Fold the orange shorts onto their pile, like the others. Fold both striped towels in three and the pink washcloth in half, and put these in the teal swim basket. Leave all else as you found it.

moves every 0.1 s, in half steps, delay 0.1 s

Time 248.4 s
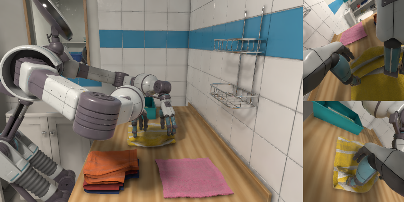C515 R483616530499600500534501594080t521508653i530608654m506608655e463546392 L522617536501600500465500594080t521492654i530392655m506391655e442565647

R493470524 L501468524
R495476520 L499476516
R497486512 L500488510
R500496502
hold
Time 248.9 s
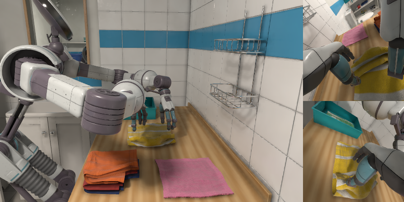C515 R481609535500600500534501594080t521508653i530608654m506608655e467544396 L522611541501600500465501593080t521492654i530392655m506391655e441561650

hold
R498500494t500502500i500497501m500498500 L502500496t500499500i500501500m500502500
R496500490500498500500t500506500i500493501m500495500 L502500492500502500500t500496500i500504500m500505500
R493502484500496500500t500509500i500490500m500492500 L503500488t500492500i500508500m500508500
R493502482502494500500t500511500i500489500m500490500 L505500488500504500500t500490500i500510500m500510500
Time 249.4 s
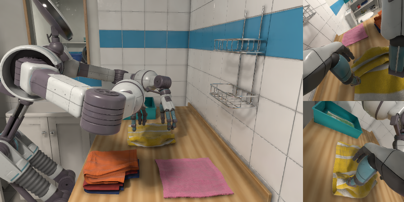C515 R481609534499600500534501594075t521510653i530605655m506606655e466544395 L522611540500600500465500594077t521491654i530393655m506393655e442561649

R491502480502492500500t500511500i500490500m500489500 L505500486t500490500i500504500m500505500
R491502480500492500500t500510500i500495500m500489500 L505502486500504500500t500498500i500504500m500505500
R491504480500492500500t500508500i500495500m500495500 L505502484500504500500t500498500i500504500m500504500
R493504480500492500500t500502500i500496500m500495500 L505504486500504500500i500502500m500501500
R493506478500490500500t500498500i500499500m500499500 L505504486500506500500t500490499i500506499m500503499
